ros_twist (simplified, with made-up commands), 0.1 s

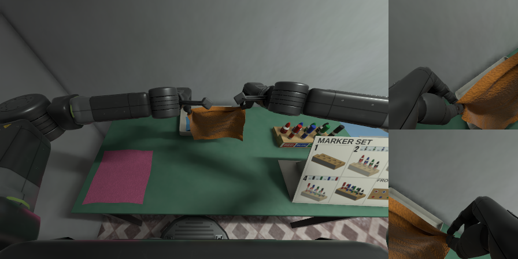R 489 -183 286, 26 7 -96, 96 4 26, 0, tips 13 40 123, 16 53 124, 7 45 63, -10 43 56, -22 42 51. L 486 22 266, 22 -12 -97, -97 11 -24, 0, tips 18 -42 125, 16 -52 126, 6 -45 63, -10 -43 56, -22 -42 51. Base. Head 0 52. Camera 68 -1 677, 61 0 -79, 0 -100 0

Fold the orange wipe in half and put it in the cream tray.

right_twist: {linear: {x: 0.015, y: 0.002, z: 0.034}, angular: {x: 0.02, y: -0.17, z: 0.05}}
right_gripper: {position: 0.000}
right_thumb: {thumb_x: 0.000, thumb_y: 0.000, thumb_z: 0.000}
right_index: {index_x: 0.000, index_y: 0.000, index_z: 0.000}
right_middle: {middle_x: 0.000, middle_y: 0.000, middle_z: 0.000}
right_ring: {ring_x: 0.000, ring_y: 0.000, ring_z: 0.000}
right_little: {little_x: 0.000, little_y: 0.000, little_z: 0.000}
left_twist: {linear: {x: 0.013, y: 0.009, z: 0.078}, angular: {x: 0.00, y: -0.17, z: 0.11}}
left_gripper: {position: 0.000}
left_thumb: {thumb_x: 0.000, thumb_y: 0.000, thumb_z: 0.000}
left_index: {index_x: 0.000, index_y: 0.000, index_z: 0.000}
left_middle: {middle_x: 0.000, middle_y: 0.000, middle_z: 0.000}
left_ring: {ring_x: 0.000, ring_y: 0.000, ring_z: 0.000}
left_little: {little_x: 0.000, little_y: 0.000, little_z: 0.000}
cmd_vel: {linear: {x: 0.000, y: 0.000}, angular: {z: 0.00}}
head: {pan: 0.00, tilt: 0.00}
